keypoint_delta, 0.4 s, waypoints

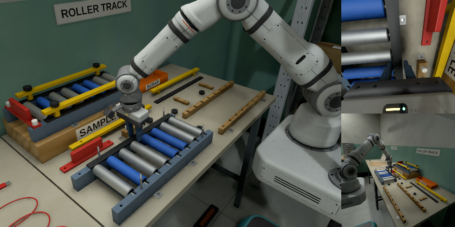R -112 561 759, 4 100 8, -78 -2 62, 31. Base. Camera 622, 1 52 85, 100 -2 0

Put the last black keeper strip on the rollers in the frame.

R509452536507499495499500502 B500500500
